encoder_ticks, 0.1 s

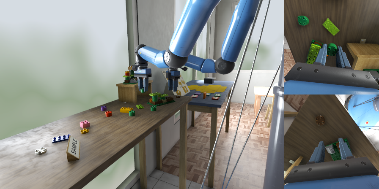R joints 0 9 100 0 -108 -64, 486 -214 982, 0 1 -100, -90 44 0, 43. L joints -24 30 74 0 -104 -67, 565 2 1011, 0 1 -100, 100 -1 0, 30. Torso joints 828. Base. Camera -88 787 1198, 63 -75 -21, -77 -64 -4
2046,2150,3181,2052,814,1324,43,1776,2387,2889,2045,868,1290,30,828,0,0,2048

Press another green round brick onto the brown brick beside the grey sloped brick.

2117,2145,3167,2047,834,1308,43,1712,2383,2909,2049,855,1311,0,828,0,0,2048
